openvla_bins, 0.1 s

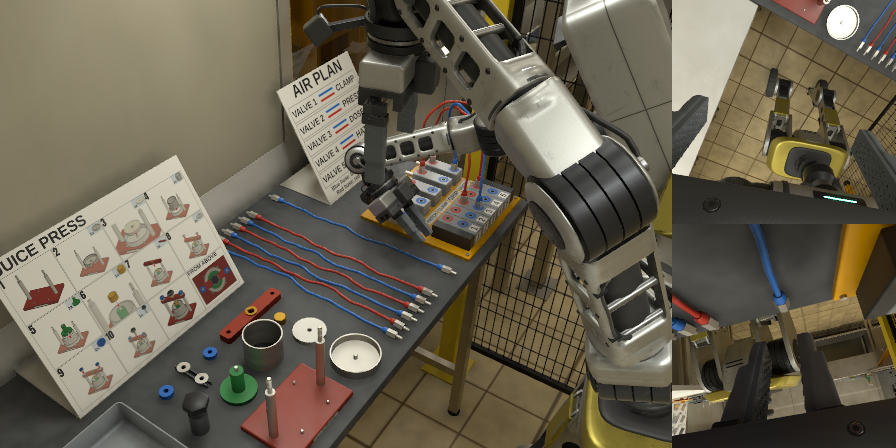R 184 22 1430, 63 78 4, 58 -51 64, 22. L 63 -89 767, 0 80 60, 35 -56 75, 110. Base. Camera 952, 0 -80 -60

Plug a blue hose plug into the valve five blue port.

128 130 129 126 127 127 50 128 128 128 128 128 128 255 128 128 128
